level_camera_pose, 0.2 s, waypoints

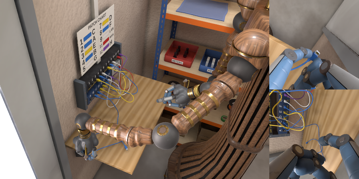R 214 1011 1059, -77 58 27, 27 68 -69, 0, tips 0 17 153, 27 0 179, 0 -25 110, -27 0 179. L -199 1189 779, -1 100 -2, -57 -2 -82, 0, tips 0 -33 117, 19 0 181, 0 8 149, -10 0 180. Base. Camera 1254, 3 66 75, 100 -5 0
R553753515423558527527568431000t500500500i500500500m500500500r500500500 L450797445499600498443498418000t500500500i500500500m500500500r500500500 B500500500

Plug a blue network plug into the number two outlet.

R553753515423557527526568431000t500503498m500499503r499500500 L450797444499600498443498418001t500499505i493500497m500509491r508500495
